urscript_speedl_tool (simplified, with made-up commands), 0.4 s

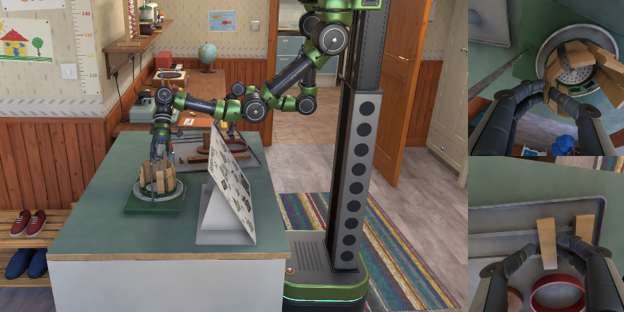R -38 753 2065, 0 100 0, 97 0 24, 31, tips 0 -25 145, 12 24 146, -12 24 147. L -291 659 1500, -24 97 3, 27 10 -96, 2, tips 0 10 144, 12 -10 146, -12 -9 147. Base. Camera 790, 1 39 92, 100 -2 0

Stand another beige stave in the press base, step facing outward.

right: speedl(in_tool([0.000, 0.003, 0.014, 0.00, 0.00, 0.00]), a=5)
right: rq_move(192)
right: set_thumb([0.000, 0.000, 0.000])
right: set_index([0.000, 0.000, 0.000])
right: set_middle([0.000, 0.000, 0.000])
left: speedl(in_tool([0.002, 0.001, 0.012, 0.00, 0.00, 0.00]), a=5)
left: rq_move(255)
left: set_thumb([0.000, 0.000, 0.000])
left: set_index([0.000, 0.003, -0.003])
left: set_middle([0.000, 0.000, 0.000])
set_base([0.000, 0.000, 0.000])
